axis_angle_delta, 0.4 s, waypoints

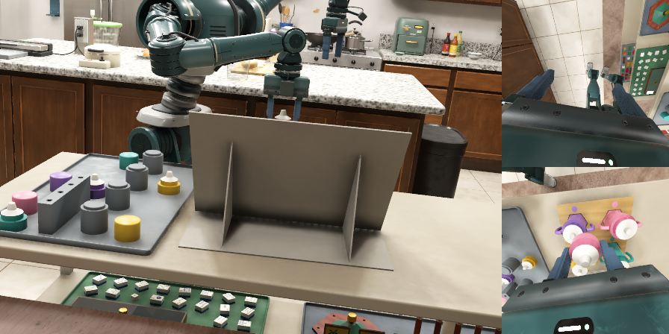R 459 -267 178, 0 -1 -100, 88 47 0, 53. L 372 282 310, 0 0 -100, 0 -100 0, 110. Base. Camera 1040 -1583 494, -43 85 -29, 88 47 8

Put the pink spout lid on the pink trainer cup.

right position: 6.9 3.7 0.1; rotation: 0.00 0.01 1.00 21.5; gripper: 4.3
base: 0.0 0.0 0.0
